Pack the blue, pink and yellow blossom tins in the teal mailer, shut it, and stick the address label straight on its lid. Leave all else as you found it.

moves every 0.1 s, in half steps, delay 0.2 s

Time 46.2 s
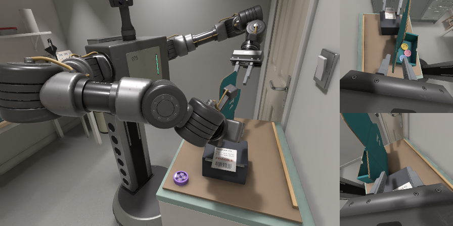C526 R538572361551554567580500440056e436522327 L560557415459574447420500560033e586512516

hold
hold
hold
hold
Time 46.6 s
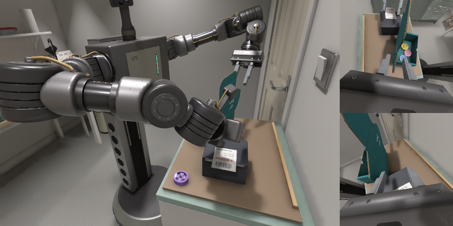C526 R538572361551555567580500440056e436522327 L561557415460574446420500560033e586512516

hold
R498500501 L492510493
R496500501 L485524484
R494500502 L477536473
R493500500 L473542468500498500492
R493500500500498500500 L474542469
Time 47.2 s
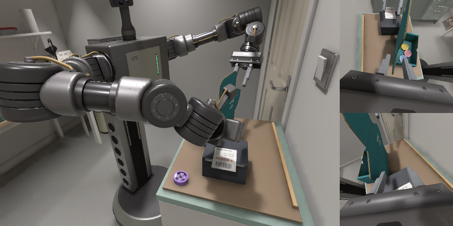C526 R538572361551555567580500440056e436522327 L559559413460574446420500560033e586513514

L478540474500500500490
R497500502 L483532478
R497500502 L487526483
R496500501 L491514489
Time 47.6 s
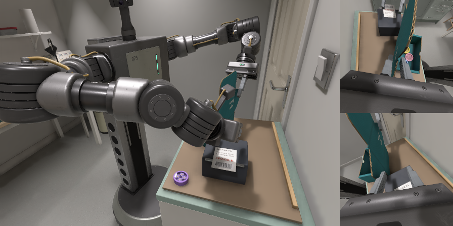C526 R536572361550555567580500440056e435522326 L554567407460574446420500560020e586518508

hold
hold
L501498502500500500480
hold
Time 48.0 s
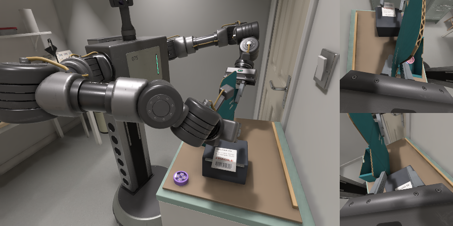C526 R536572361550555567580500440056e435522326 L552571405460574446420500560020e586520505

L500500500
hold
hold
hold
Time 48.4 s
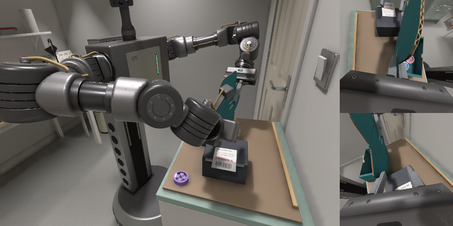C526 R536572361550555567580500440056e435522326 L553571405460574446420500560002e586520505

R487500510
R474500522
R468498534
R472498542
R482498549
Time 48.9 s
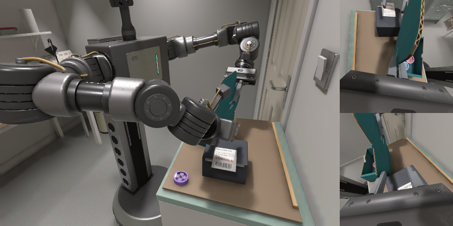C526 R533572363550555567580500440056e432522326 L553571405460574447420500560002e586520505

R491500554
R503500556
R507500552501500502495
R511500547e520498503
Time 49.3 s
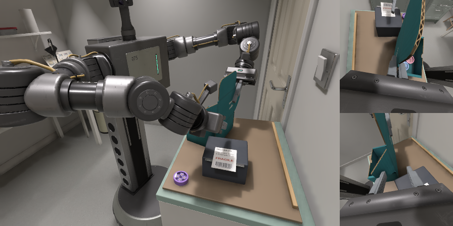C526 R529572372550555567580499440056e428523325 L552571405459574447420500561002e586520505

R513500540500500500488e520496503
R516500533e524496505
R519498528502500499489e524498505
R523500523
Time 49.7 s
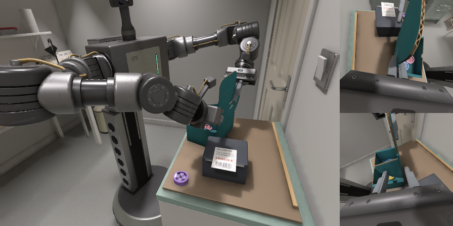C526 R531572382550555567580500440044e432522326 L552571405460574447420500560002e586520505

R524500522500500500476
R526500511
R523500507500498500490
R515500506502498499497
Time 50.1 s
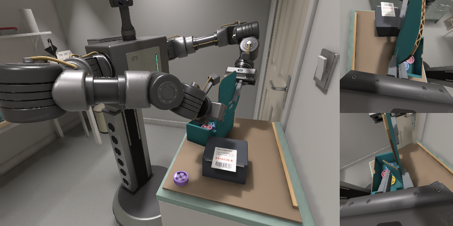C526 R535572386551555567580500440020e437522327 L552571405459574447421500561002e586520505

R505500504
hold
R497500502
hold
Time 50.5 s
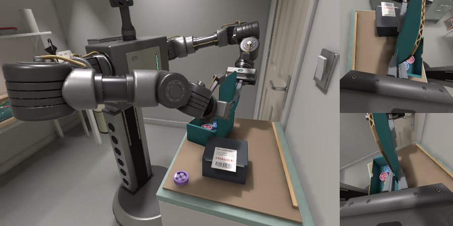C526 R538572387551554567580500440008e440522327 L553571405460574447420500560002e586520505

hold
hold
hold
L500500500500498500522
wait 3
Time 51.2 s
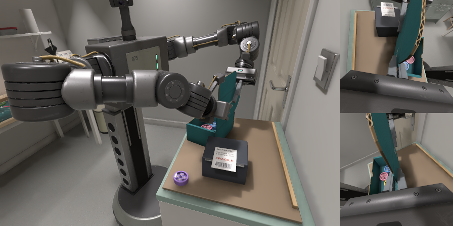C526 R538572387550554567580500440007e440522327 L552571405459574447421500561002e586520505

L500500500
hold
L506500508
L514498525
L524496542500500500506
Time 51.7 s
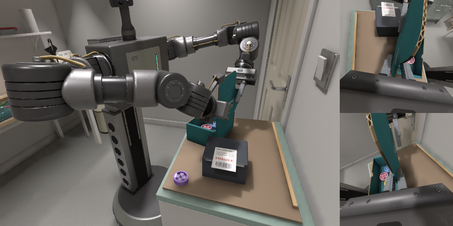C526 R538572387550554567580500440007e440522327 L552571405460574447420500560024e586520505

L529494554
L531494560500500500509
L529494561e503490563
L510496553e501492554
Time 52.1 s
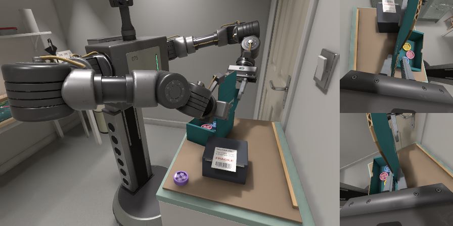C526 R538572387550554567580500440007e440522327 L557570412460574446420500560030e587520512

L483496541
L460500523
L449500509
L445500497
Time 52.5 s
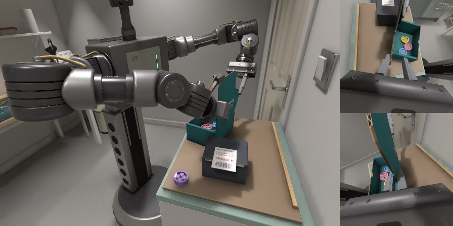C526 R538572388550554567580500440007e440522327 L559569423460574446420500560033e588519523

L442500487
L450500480
L456500478
R498500501498502497500 L469500483
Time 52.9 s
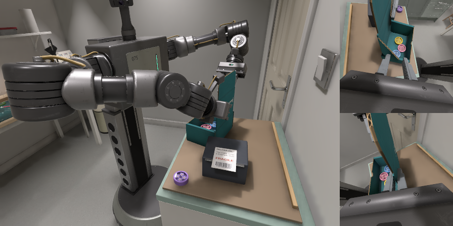C526 R538572388550554568581500441007e440522327 L548569423460574446420500560033e588520522

R495500504494500492500 L480504493
R494502505488500484500 L487508503
R492502509483502478500 L489512509
R490504510481502475500 L487516510
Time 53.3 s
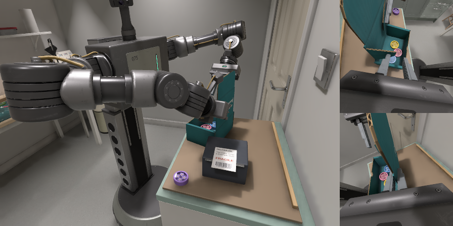C526 R537572388551554566580497441007e439522327 L542570420460574446420500560033e588520517

R487506510479500473500 L486520511
R487508510478500471500 L487522510
R487508510477500470500 L489522509
R487510510478500471500 L490522507
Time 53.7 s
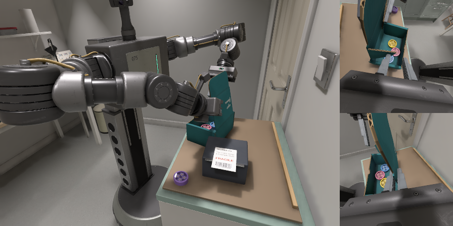C526 R535573389561553559578475442007e434523326 L539573422460574446420500560033e588522518

R487512510479498473500 L492522506
R490512510482498473500e484520495 L492520506
R490512507485498477500e489522499 L494518502
R492510506489500486500 L496514501
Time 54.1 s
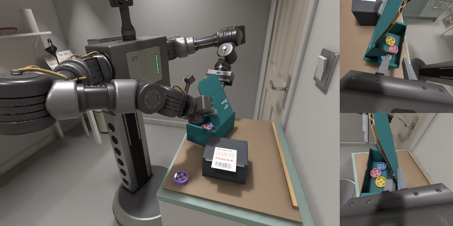C526 R533574391572548551570451448007e430527325 L537577423460574446420500560033e589525518

R495506504495500494500
R498504501
hold
hold
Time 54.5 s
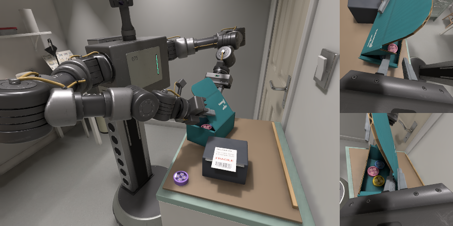C526 R532575392578543546563438453007e428530324 L536580424460574446420500560033e589526518

L509484511
L519466521502498499500
L533442530504492492500
L543430527509486486507e487424525
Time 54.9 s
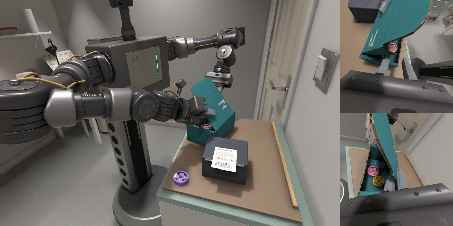C526 R532575392578543547563438453007e428530324 L537578425460574447420500560033e589526519

L552418506514482482500e480406500
L555412476515482481527e473402468
L540418444511488481500
L520426421508494484516
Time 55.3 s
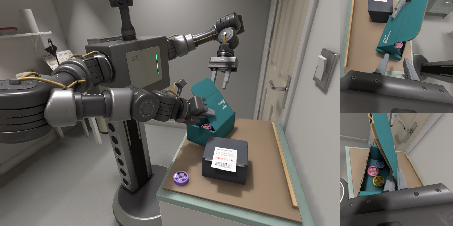C526 R532575392578543547563438453007e428530324 L546563429473581448414504552047e586512524

L494442406500502487500
L471458399494508489500
L449482410490514490500
L436496426487518493500
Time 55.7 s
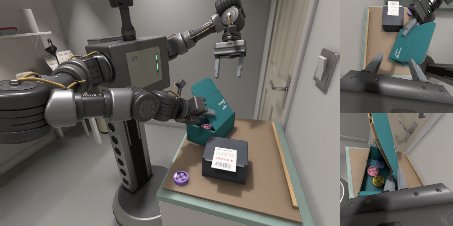C526 R532575392578543547563438453007e428530324 L549549413482585451414511550070e580497509

L441508452488516497500
L455512474490510500500
L461524502494506499500
L460536520e506510501
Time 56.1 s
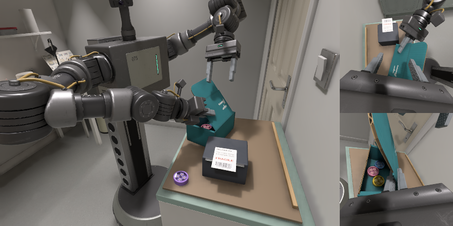C526 R532575392578542547562438453007e428530324 L538549399481582446420519558070e575496494

L467546526
L475554519
R502502499500500500500 L484566512
R502502499499500498500 L492574506500500500495
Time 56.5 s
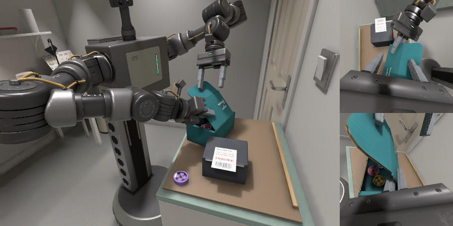C526 R531576392577543547563438453008e428530324 L530556402480581445421520558070e576499493

R500502500499500496500 L503566498
R500502500498500494500 L510554493500500497481
R498504501496500491500 L511544491499500496500
R495508504492500486500 L506536495498500494500
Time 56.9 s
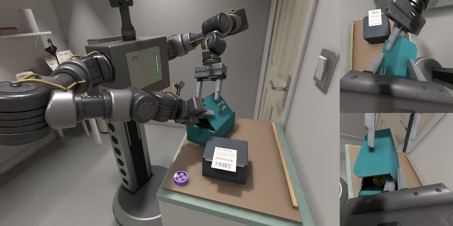C526 R531576392578542546561435455008e428531324 L529568403480581445421520558058e579507492

R494510505487500480500 L503532500495500494500
R492512506485500477500 L501530502494500492507
R492514506482500476500 L501528502493500490500
R492512506484498479500 L498524501496500491500
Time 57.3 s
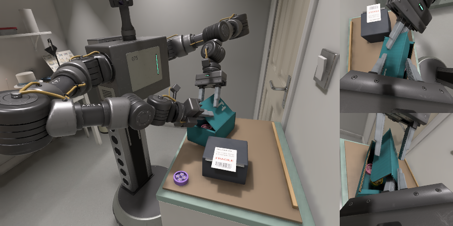C526 R531577393583536542552424461007e426535324 L530575403482580443422524558051e580512490

R494508505491498489500e487540503
R495504504499498496500e482546503 L500506500
Re482552506
Re483552508 L503500500499500498500
